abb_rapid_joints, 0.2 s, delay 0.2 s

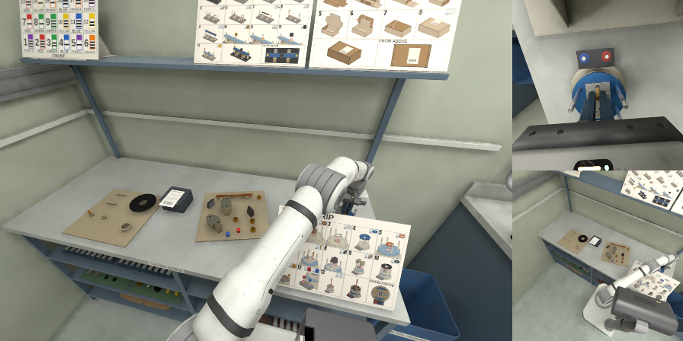R joints 121 59 57 0 64 -31, -305 -608 122, 0 1 -100, 100 0 0, 7. Torso joints 592. Base. Head -77 36. Camera -58 64 780, 18 -79 -58, -98 -22 0
MoveAbsJ [120.9,59.0,57.4,-0.2,63.8,-30.9], vmax, fine, tool0;
g_MoveTo 6.6;
Set_torso [592.5];
Set_base [0.0,0.0,0.0];
Set_head [-77.3,35.8];

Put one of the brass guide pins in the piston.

MoveAbsJ [121.0,59.3,57.8,-0.2,63.1,-31.0], vmax, fine, tool0;
g_MoveTo 0.4;
Set_base [0.1,0.0,0.0];
